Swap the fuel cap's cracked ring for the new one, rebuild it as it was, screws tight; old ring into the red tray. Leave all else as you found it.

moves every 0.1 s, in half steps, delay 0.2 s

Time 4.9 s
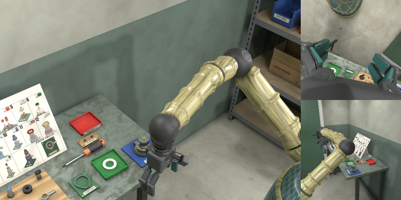C540 R516747442500600499439499421112e586697540

hold
R500498500
R500492500e500494500
R500486500e500486500
R500480500e500478500
R500474500e500474500
R500468500e500468500
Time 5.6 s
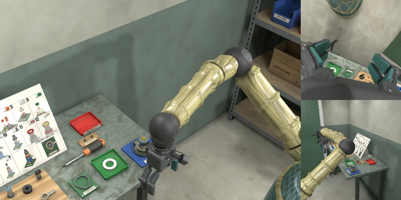C540 R516745442500600499439499421112e586694540

R501462498e500462500
R501456498e500458500
R500452500e501456498
R500452500e501456498
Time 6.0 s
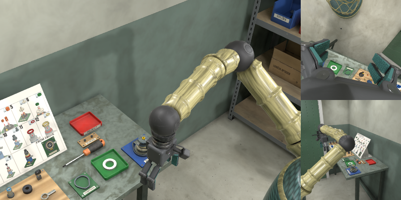C540 R516736442500600499439499421112e587686540

R500456500e500458500
R500456500e500458500
R500458500e500458500
R501460498e500458500
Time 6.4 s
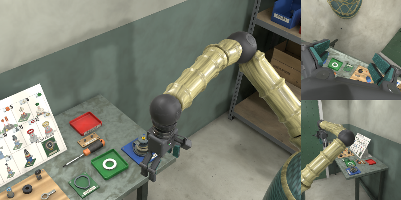C540 R516726442500600499439499421112e587676540

R501460498e500460500
R500458500e500460500
R500460500e500460500
R500458500e500460500
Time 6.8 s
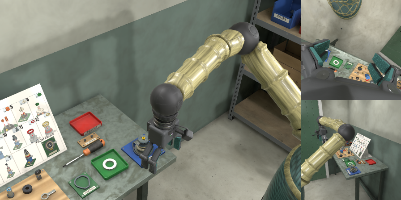C540 R516717442500600499439499421112e587667540

R500460500e500460500
R500462500e500460500
R500464500e500460500
R500458500e500460500
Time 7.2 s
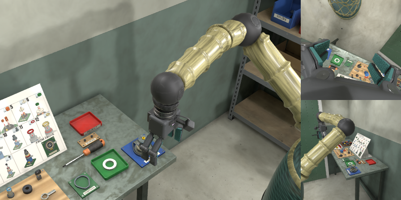C540 R516708442500600499439499421112e587658540

R501456498e500460500
R501460498e500460500
R500462500e500460500
R500460500e500460500
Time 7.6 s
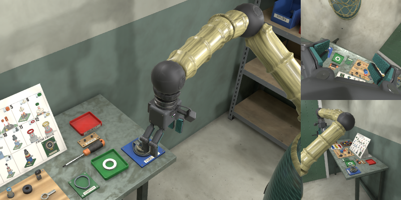C540 R516699442500600499439499421112e587650540

R500462500e500462500
R500460500e500460500
R500462500e500460500
R500460500e500460500
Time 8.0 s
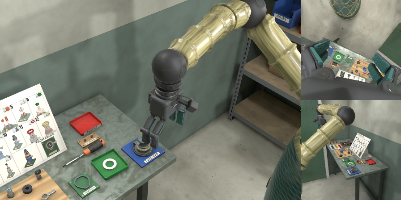C540 R516691442500600499439499421112e587641540

R501462498e500462500
R501462498e500462500
R500460500e500462500
R500460500e500462500
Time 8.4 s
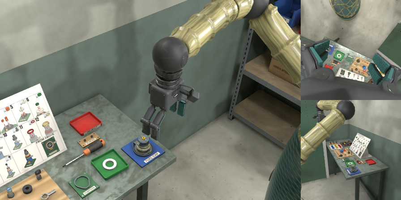C540 R516682442500600499439499421112e587632540

R500462500e500462500
R500462500e500462500
R500462500e500462500
R501462498e500462500
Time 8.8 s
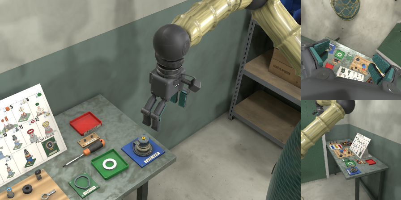C540 R516673442500600499439499421112e587624540

R501462498e498462499
R500460500e500460500
R500460500e500460500
R500460500e500460500
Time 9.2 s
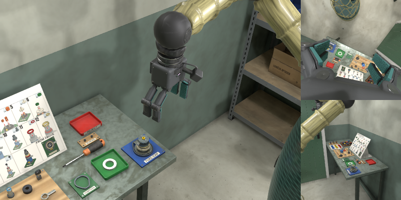C540 R516665442500600499439499421112e587615540

R500460500e500460500
R500462500e500460500
R501462498e500462500
R501462498e498462499
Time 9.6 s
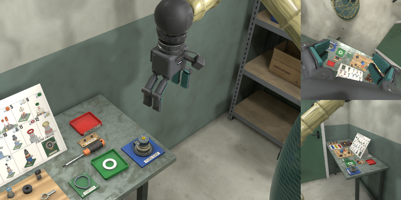C540 R516657442500600499439499421112e587607540

R500466500e497462501
R500474500e497466503
R500480500e499476502
R500488500e500486500
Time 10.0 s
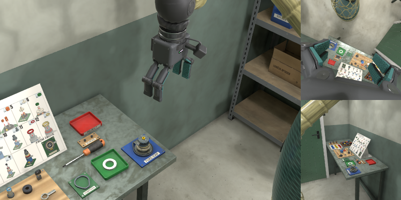C540 R516649442500600499439499421112e586598540

R500492500
hold
hold
hold
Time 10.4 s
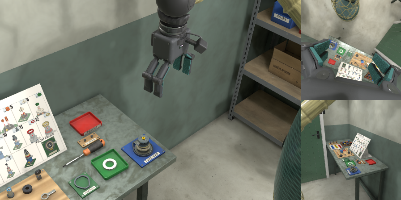C540 R516647442500600499439499421112e586597540

R498496499
R500488500e500490500
R501478498e500478500
R501478498e500476500
R501488498
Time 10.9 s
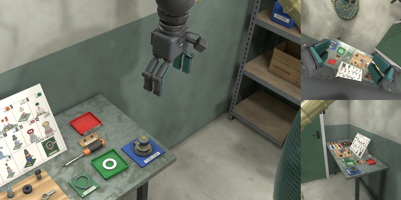C540 R516645442500600499439499421112e586594540

hold
hold
hold
hold
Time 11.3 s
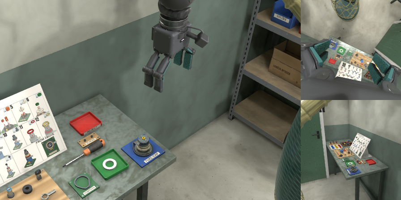C540 R516643442500600499439499421112e586593540

hold
B501500507
B502500521
B504500537
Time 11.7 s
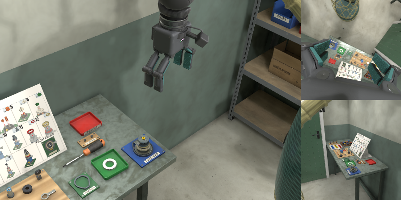C540 R516643442500600499439499420112e585593540

R495502496 B506500550
B507500560
R499500497 B508500567
R502498496 B508501570
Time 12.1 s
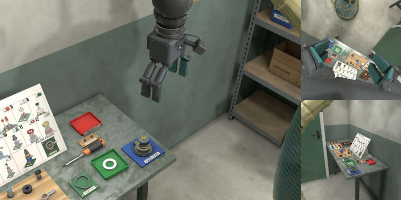C540 R512643427500600499449499414112e567593531

B508501569
B508500562
B507500554
B505500542
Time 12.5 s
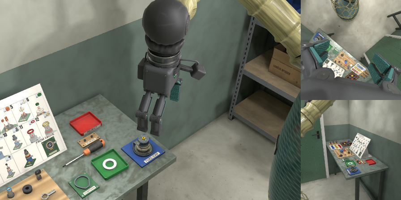C540 R509643399500600499468499405112e542593513

R503498503 B503500527
R503498503
R502498505
hold
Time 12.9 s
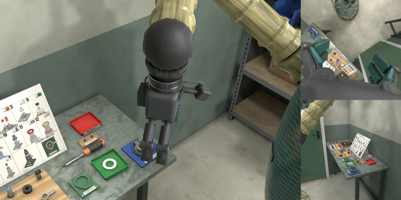C540 R511643385500600499479499402112e533593504

hold
hold
hold
hold
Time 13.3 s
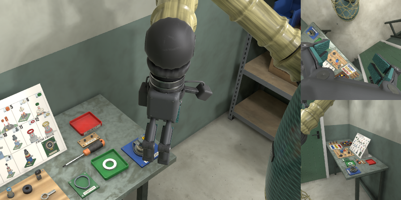C540 R511643386500600499479499402112e533593505

hold
R500500500
hold
R499502502500502500460
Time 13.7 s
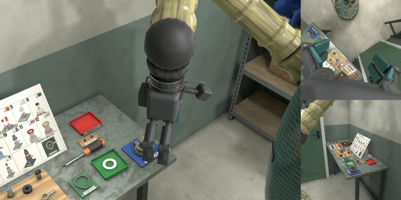C540 R511643386500600499479499402112e533593505

R494512513500506500460
R487528529502512501460
R478550551502524501466
R469566567500532500500
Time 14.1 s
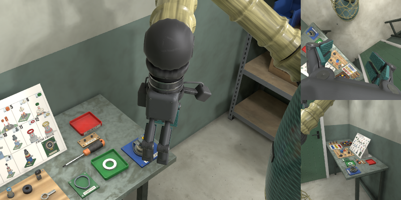C540 R510645388500600499476499403075e533594508

R465572576500534500500
R465572576500536500500
R468572575500536500500
R466572574500536500500
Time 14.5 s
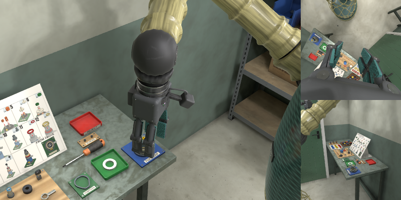C540 R503659403500600500454500411055e534599521

R466572574500536500500
R465574576502534501500
R465574576502534501500
R466572574500536500500
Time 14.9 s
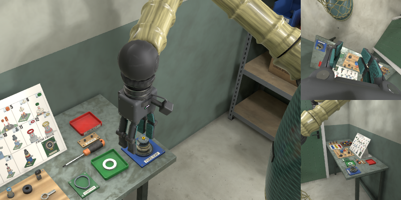C540 R496675420500600500431500427055e537605534

R466572573500536500500
R466574574500536500500
R465572576501534503500
R465572576501534503500
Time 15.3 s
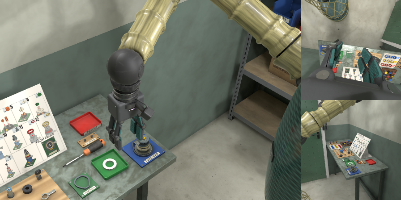C540 R488692437501600500414500449055e539613545

R466572573500536500500
R466572574500536500500
R464572574502534501500
R466574574502536501500
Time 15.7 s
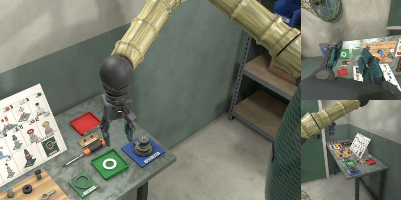C540 R480708453500600499404500473055e542620554

R466572574501536503500
R466572574499536502500
R466572574500536500500
R466574574500534500500
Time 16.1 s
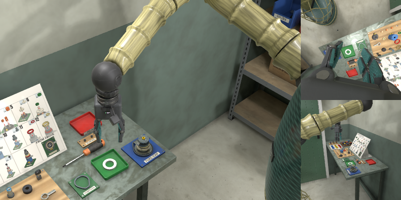C540 R473724470500600500400500500055e544628560

R464574574502534501500e505546524
R466572574502536501500e504546521
R466574574501536503500
R466572574501534503500
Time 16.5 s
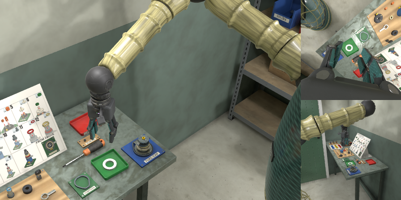C540 R465741487501600500404501527055e545638565

R466572574500534500500
R465572572500536500500
R466574574501536503500
R466572573501534503500
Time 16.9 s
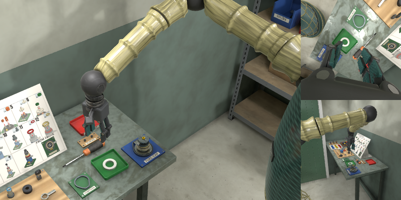C540 R458757504501600500414501552055e545647568

R471570562500530500500
R475568548502526501500
R484554526501516503500
R495534507
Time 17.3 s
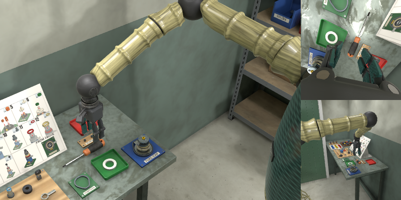C540 R451773519501600499430501571055e543657568

R501516498
R501504498
hold
hold
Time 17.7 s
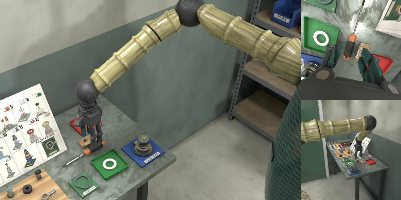C540 R450780521500600500433500574055e543660567

hold
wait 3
R502498496
hold
hold
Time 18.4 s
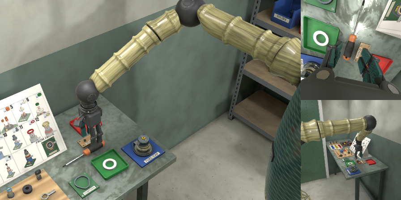C540 R450780521500600500433500574055e543660567

hold
R509510504500500500488
R520524509
R520544509501502498500
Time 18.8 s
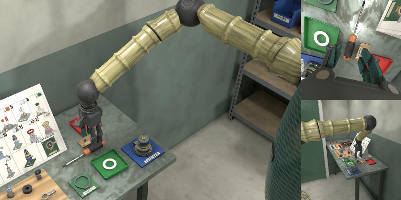C540 R450780521500600500433500574055e543660568

R510556507
R504554502
R500540500
R503528499
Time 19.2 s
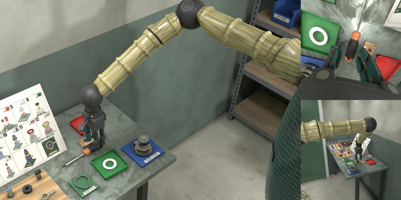C540 R453790523501600500434500575043e542665567

R500520500
hold
R501504498
R501500498500500500486
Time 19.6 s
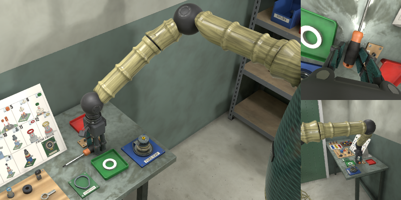C540 R453796523501600500434500575043e541668566

hold
R501498498
hold
hold
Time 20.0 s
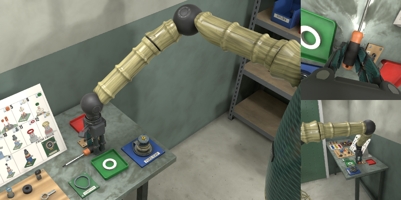C540 R454796523501600500434500575033e541668566

R501500498500500500496
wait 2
R501480498
R502454501503496497500
R505424509516484487500
R513404516529472473500
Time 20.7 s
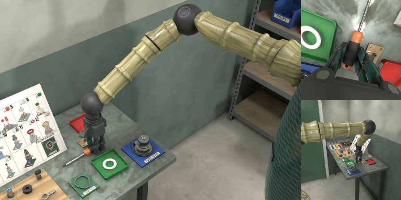C540 R454794523501600500433500575032e542665567

R515400520541464465500
R518408525552458461500
R519416528559456464500
R519424528561456470500
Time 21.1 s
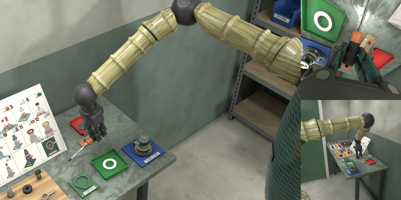C540 R457775527517595525418499558032e534650556

R519432526561456474500
R521440527563456479500
R523450527565456487500e469458421
R523460527567456492500e470474424
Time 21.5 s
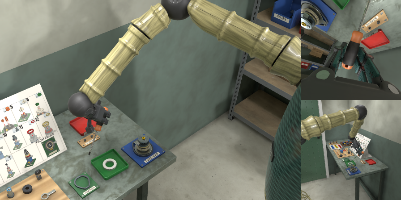C540 R461759533519570569404499527032e526637539

R522474529569458497500
R522492529567464501500
R519518526560476502500e455550408
R517538521549488504500e452572399
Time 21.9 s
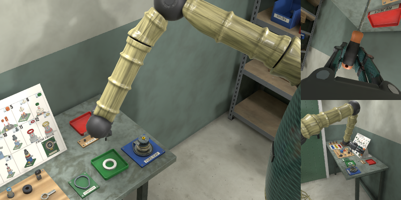C540 R466752540495527596400499495032e518635522

R510540513532496503500e465562415
R503532503514498502500e480542446
R503524499e489522465
R503520499e491516470
